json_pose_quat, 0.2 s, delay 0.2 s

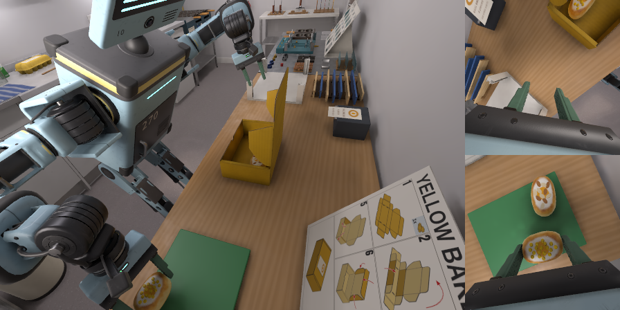R 411 -500 67, 34 -7 -94, -19 -98 1, 75. L 426 254 184, 28 13 -95, -85 -42 -31, 50. Base. Camera 645 -554 533, -31 68 -67, 94 33 -9
{"right": {"position": [0.411, -0.500, 0.067], "rotation": [0.020, 0.980, -0.092, 0.174], "gripper": 0.075}, "left": {"position": [0.426, 0.254, 0.184], "rotation": [0.131, -0.837, 0.524, -0.087], "gripper": 0.050}, "base": [0.000, 0.000, 0.000]}

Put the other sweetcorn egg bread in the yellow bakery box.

{"right": {"position": [0.426, -0.409, 0.094], "rotation": [0.015, 0.982, -0.065, 0.175], "gripper": 0.074}}
